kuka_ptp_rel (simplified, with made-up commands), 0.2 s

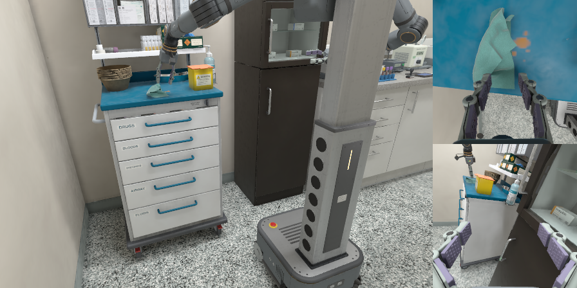R joints -23 44 97 138 -59 56, 416 -211 1117, 43 90 -7, 88 -40 26, 106. L joints -8 66 85 55 -64 0, 460 590 1056, 27 21 -94, 5 -98 -20, 47. Torso joints 939. Camera -858 805 1297, 86 -31 -41, -35 -94 -3

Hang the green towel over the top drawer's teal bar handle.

L: PTP_REL {A1 -0.46, A2 -0.54, A3 -0.32, A4 -0.57, A5 0.87, A6 7.89}
